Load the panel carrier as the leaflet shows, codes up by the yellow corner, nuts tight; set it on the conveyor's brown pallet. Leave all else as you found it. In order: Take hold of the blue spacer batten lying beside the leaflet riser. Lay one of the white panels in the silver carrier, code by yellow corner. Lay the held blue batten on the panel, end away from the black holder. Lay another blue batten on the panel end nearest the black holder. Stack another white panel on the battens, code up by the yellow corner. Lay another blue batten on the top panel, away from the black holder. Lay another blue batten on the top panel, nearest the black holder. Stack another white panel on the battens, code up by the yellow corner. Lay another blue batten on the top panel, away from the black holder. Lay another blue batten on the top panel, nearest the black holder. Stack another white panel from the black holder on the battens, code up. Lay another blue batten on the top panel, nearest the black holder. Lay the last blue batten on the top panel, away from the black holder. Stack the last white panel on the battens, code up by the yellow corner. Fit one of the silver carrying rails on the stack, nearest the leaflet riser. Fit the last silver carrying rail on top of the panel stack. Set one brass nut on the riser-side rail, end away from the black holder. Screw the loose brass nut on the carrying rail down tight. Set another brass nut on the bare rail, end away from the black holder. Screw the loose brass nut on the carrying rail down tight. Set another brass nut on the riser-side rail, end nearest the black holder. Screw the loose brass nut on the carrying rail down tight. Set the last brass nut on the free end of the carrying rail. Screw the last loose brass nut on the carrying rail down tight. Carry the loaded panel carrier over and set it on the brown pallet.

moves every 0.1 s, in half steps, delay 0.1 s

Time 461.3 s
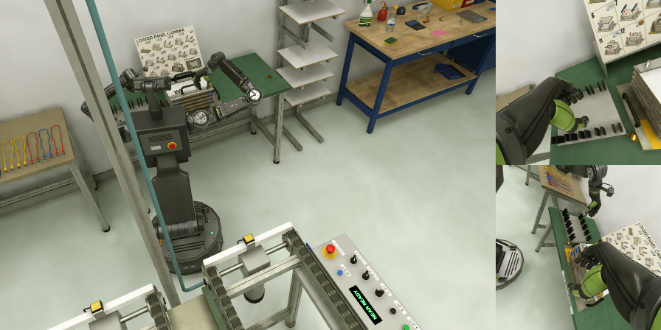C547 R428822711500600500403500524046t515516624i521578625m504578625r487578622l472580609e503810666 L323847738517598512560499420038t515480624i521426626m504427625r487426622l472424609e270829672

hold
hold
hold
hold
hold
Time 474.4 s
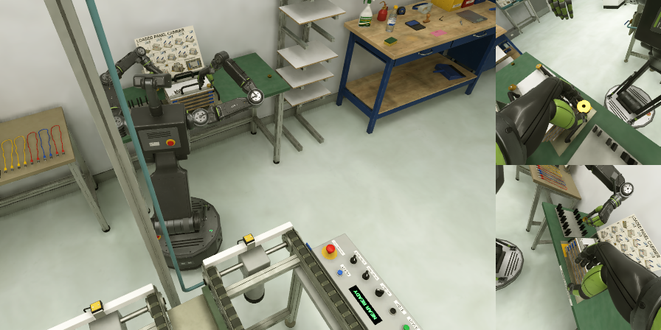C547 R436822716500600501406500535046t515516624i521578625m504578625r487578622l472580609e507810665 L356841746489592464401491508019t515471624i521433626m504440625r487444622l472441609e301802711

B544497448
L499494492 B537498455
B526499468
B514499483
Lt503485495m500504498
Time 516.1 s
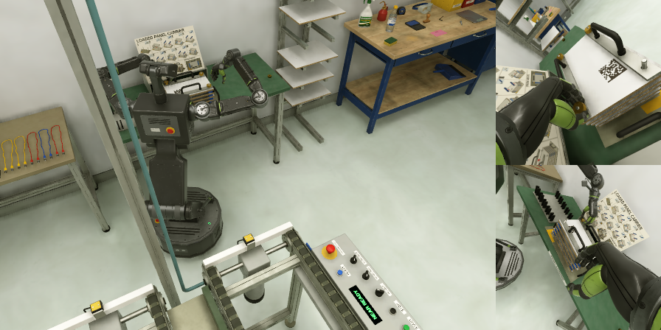C547 R451822726500600500413500550046t515516624i521578625m504578625r487578622l472580609e511809663 L358860780501600501407501464027t519474624i524434624m501428626r487436621l472433610e276812724

Lt495515500i498483500m502495499l500489500
L498498494t498505501i498494501l500494499
Lt500499500i498501500
Li499504500m501500500
L499498498500480500500t500498500l500499500e498484494
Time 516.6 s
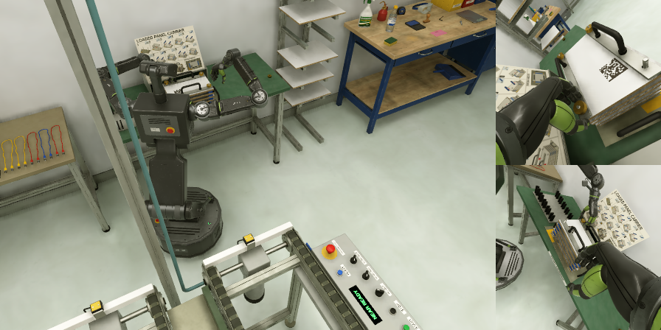C547 R451822726500600500413500550046t515516624i521578625m504578625r487578622l472580609e511810663 L357860780501600500407501463046t515484624i521423625m504423625r487424621l473422609e276811724

L497500499500448500500i500501500
L497498497500430500500
L498496496500424500500
L498496496500422500500e512472502
L497498497500422500500e517504515
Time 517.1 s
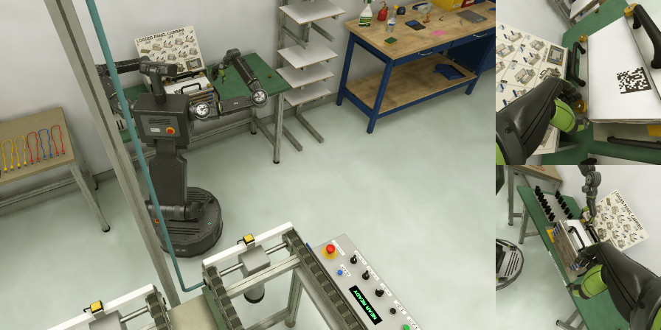C547 R451822726500600500413500550046t515516624i521578625m504578625r487578622l472580609e511810663 L357860780500600500444500417044t515483624i521424625m504423625r487424621l472421609e276803722

L497500499500410500500e531514528
L498500501499400498500
L500496500502428499500
L501496497501468502500
hold
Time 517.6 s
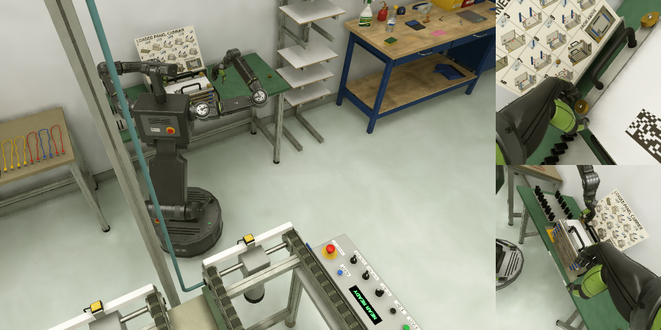C547 R451822726500600500413500550046t515516624i521578625m504578625r487578622l472580609e511810663 L357860780500600501506501400044t515483624i521424625m504423625r487424621l472421609e285803728

L497498497500500500500
hold
Lt500496500i500503500m500503500r500503500l500504500
Lt500495500i500504500m500505500r500504500l500505500
Lt500495500i500504500m500505500r500504500l500505500
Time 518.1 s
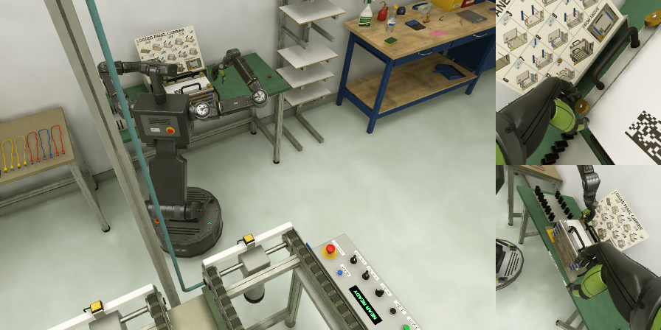C547 R451822726500600500413500550046t515516624i521578625m504578625r487578622l472580609e511810663 L357860780500600501506501400039t515480624i521426625m504426625r487426621l472424609e285803729

Lt500496500i500504500m500505500r500504500l500505500
Lt500496500i500504500m500505500r500504500l500505500
Lt500496500i500504500m500505500r500504500l500505500
Lt500496500i500501500m500505500r500504500l500505500
Lt500496500i500499500m500505500r500504500l500505500
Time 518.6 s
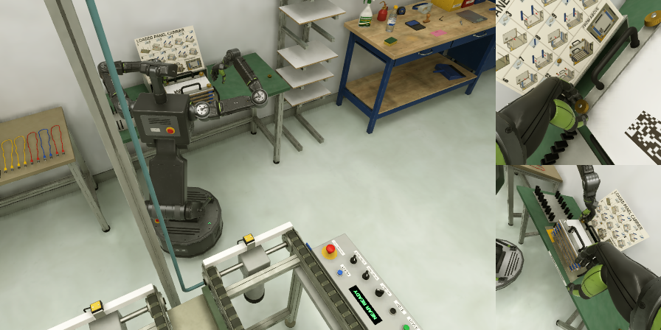C547 R451822726500600500413500550046t515516624i521578625m504578625r487578622l472580609e511810663 L357860780500600501506501400027t515474624i521430625m504434625r487432621l472432609e285803729

Lt500495500m500505500r500504500l500505500
Lt500495500m500505500r500504500l500505500
Lt500497499i500502500m500501499l500501500
Lt501484495i500509499m500504498
Lt502473489i500515496m500507496
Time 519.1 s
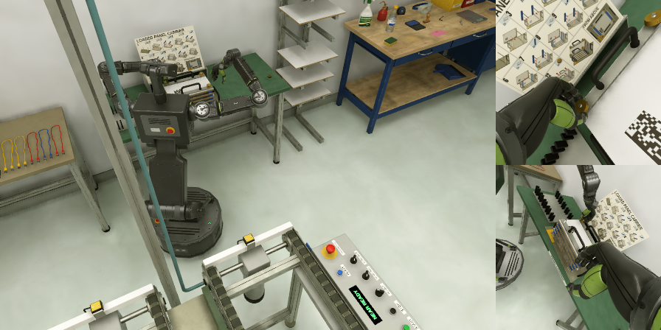C547 R451822726500600500413500550046t515516624i521578625m504578625r487578622l472580609e511810663 L357860780500600501506501400022t516470624i521430625m504437625r487437621l472437609e285803729

Lt503470487i499516495m500509496
Lt503467485i499518494m501510496
Lt503464483i499521493m501510496
Lt504461480i499524492m501511496
Lm501511495
hold
L498498501500504500500
L498498501499536498500
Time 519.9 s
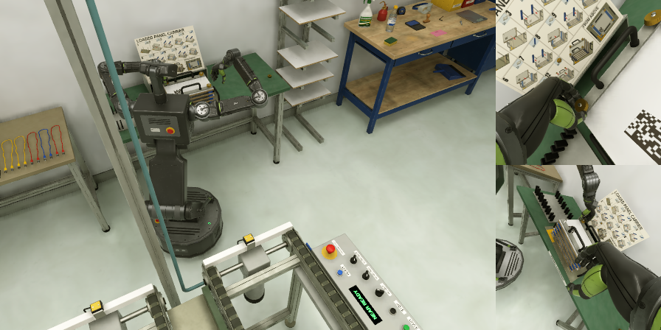C547 R451822726500600500413500550046t515516624i521578625m504578625r487578622l472580609e511810664 L357860779500600500505500400018t516468624i520430625m504438625r487437621l472436609e285803728

L499498498499576498500
L499498498502570499500
L503496497502536499500t502461479i501528490m501511496r500503500l500502500
L509496496i502530489m500507498r500504500l500503500
hold
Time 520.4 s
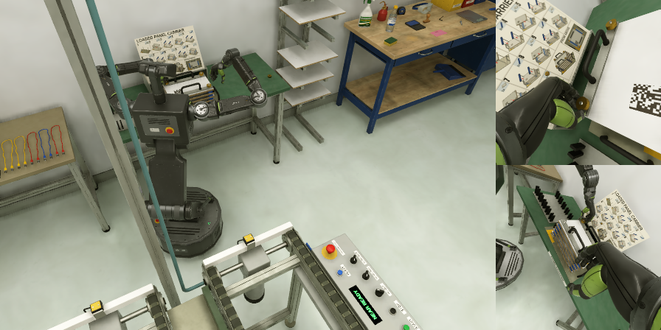C547 R450822726500600500413500550046t515516624i521578625m504578625r487578622l472580609e511810664 L355860780500600500466500406012t516464623i519429625m504445622r487440621l472438609e277807724

Lm500504499
L509498496500526500500m500500501e495490493
L506498498500560500500e484498487
L504498498500574500500
L506498498499552498500
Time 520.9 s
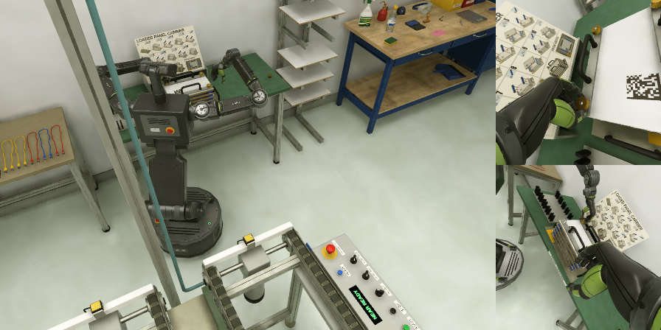C547 R450821726500600500413500550046t515516624i521578625m504578625r487578622l472580609e511809663 L355860780500600500438500422011t518464623i526428626m504448622r487441621l472439609e274808722

L507498495499524498500i494533488m500498501
hold
hold
L505496496500536500500m501502499
L502498499500568500500t505465480i484528487
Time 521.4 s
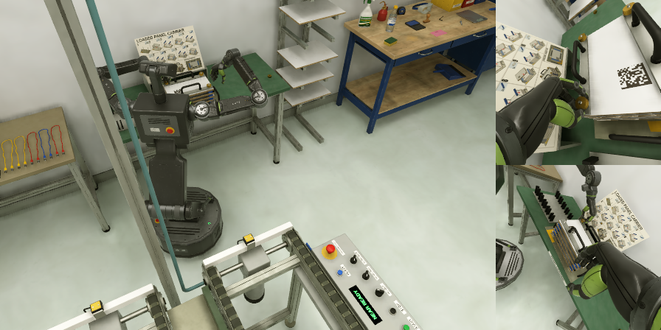C547 R450822726500600500413500550046t515516624i521578625m504578625r487578622l472580609e511810663 L355860780500600500425500434007t516462622i536433625m504446623r487441621l472439609e273810722

L502498499502574499500t505466481i484530487e511550517
L503496497502546499500i486534485m501500500
L505496496500518500500t501468481i492534487
Lt500468482i495535488m501499501
hold
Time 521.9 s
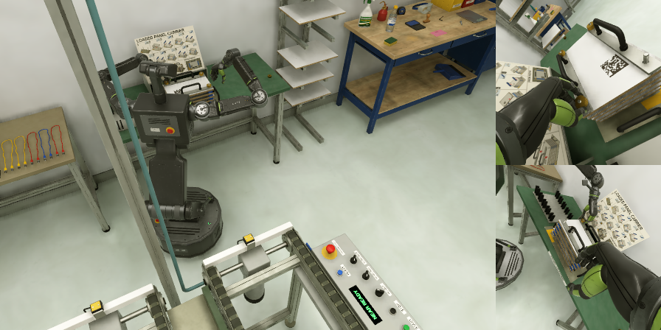C547 R450822726500600500413500550046t515516624i521578625m504578625r487578622l472580609e511810663 L354860781501600500407501463010t521460622i524423626m503448622r487441621l472439609e274816724

Lt499477489i496526493
Lt499493497i504508499m500500499
Lt500501500i506498500m500499499r500499500l500499500
Lt499503500i504496500m499496500r500496500l500496500
Lt499506500i503495500m499492501r500493500l500493500
